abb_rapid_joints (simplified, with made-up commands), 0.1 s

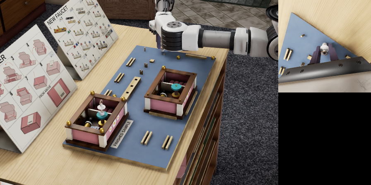R joints -24 88 91 84 -88 -88 -28, 792 -184 55, 1 0 -100, -53 -84 0, 26. Torso joints 663. Base. Camera -72 1401 1060, 44 -69 -57, -86 -52 -2
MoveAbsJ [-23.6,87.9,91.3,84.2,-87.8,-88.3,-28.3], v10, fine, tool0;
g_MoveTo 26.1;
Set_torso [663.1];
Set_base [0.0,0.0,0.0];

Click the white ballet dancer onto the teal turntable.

MoveAbsJ [-26.1,89.8,89.2,87.2,-90.0,-90.7,-31.3], v200, fine, tool0;
g_MoveTo 18.6;
Set_torso [661.3];
Set_base [-0.1,0.0,0.0];
